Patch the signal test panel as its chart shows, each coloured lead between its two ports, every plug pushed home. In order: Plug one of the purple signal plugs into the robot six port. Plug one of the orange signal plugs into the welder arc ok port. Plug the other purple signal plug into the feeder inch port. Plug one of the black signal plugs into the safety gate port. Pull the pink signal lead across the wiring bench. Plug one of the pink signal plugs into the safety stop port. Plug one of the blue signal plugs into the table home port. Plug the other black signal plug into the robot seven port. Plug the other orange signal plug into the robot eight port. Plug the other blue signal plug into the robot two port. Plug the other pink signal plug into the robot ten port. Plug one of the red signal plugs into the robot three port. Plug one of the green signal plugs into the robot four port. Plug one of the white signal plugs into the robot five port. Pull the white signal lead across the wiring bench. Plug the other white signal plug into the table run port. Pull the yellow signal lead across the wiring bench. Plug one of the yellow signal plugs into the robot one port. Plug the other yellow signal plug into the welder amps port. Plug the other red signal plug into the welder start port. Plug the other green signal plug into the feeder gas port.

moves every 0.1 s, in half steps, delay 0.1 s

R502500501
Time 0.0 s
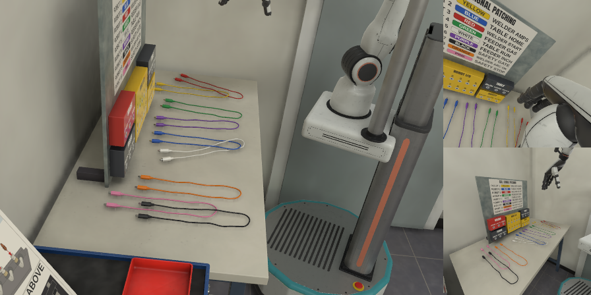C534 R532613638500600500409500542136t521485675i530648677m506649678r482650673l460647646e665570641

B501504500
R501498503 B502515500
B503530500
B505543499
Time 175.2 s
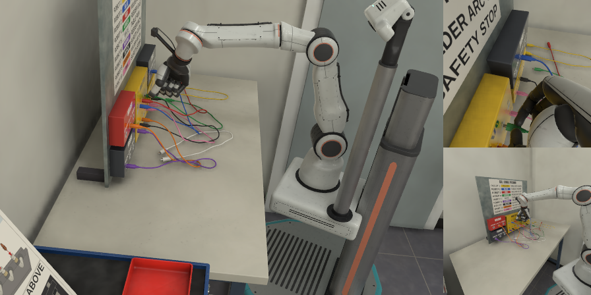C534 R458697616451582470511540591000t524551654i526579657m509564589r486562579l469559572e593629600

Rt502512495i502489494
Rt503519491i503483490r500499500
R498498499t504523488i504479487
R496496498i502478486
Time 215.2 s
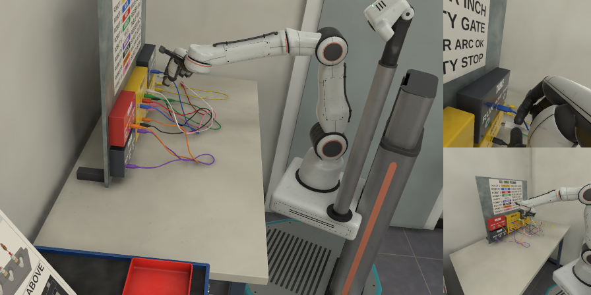C534 R467691645455585528509474596000t525553654i527580656m509564589r486561580l469560572e599627599

R502498501t502506497i500495498
Ri500495498
Rl501500500
R502498501
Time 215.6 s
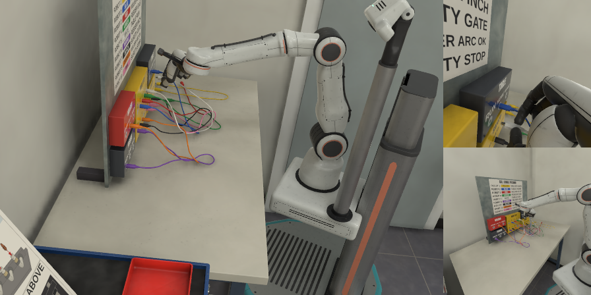C534 R467692645455585528509473596000t526552654i526580657m509564589r486561579l468560572e598627599

R494498499502498501500
R485496499502496501500
R483498498
R484498501500498500500
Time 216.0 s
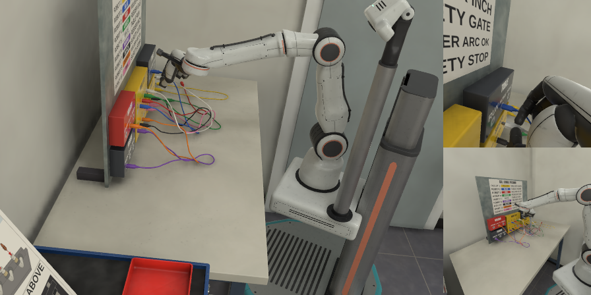C534 R465691644454584528508472596000t526552654i526580657m509564588r486561579l469560572e597628598

R487498500500498500500
R488496501
R490498502
R495498502
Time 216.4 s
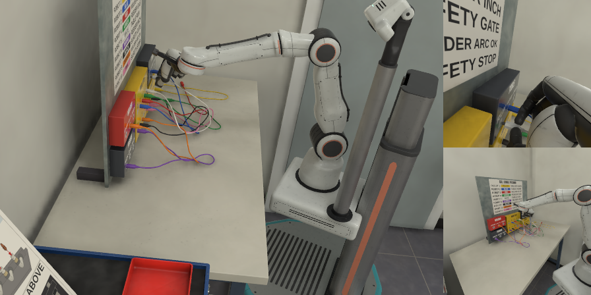C534 R461692644454585528507472596000t526552654i526580657m509564588r486561579l469560572e594629598

R497498501t501507497i501493496
Rt502508497i502492496
Rt502510496i502490495
Rt502511495i502489495
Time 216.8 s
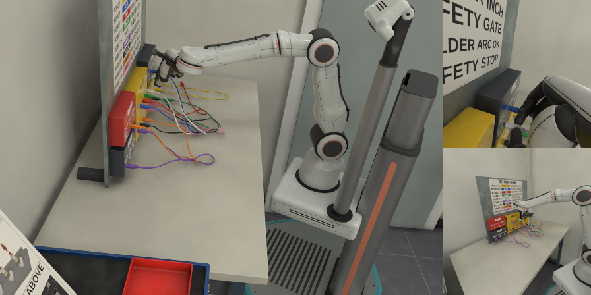C534 R460691644454584528507472596000t525552654i526580657m509564588r486561579l469560572e593629598

Rt502513494i502488493
Rt503514493i503487493
Rt503517492i503484492m500500501
R499498502t504522489i504480489
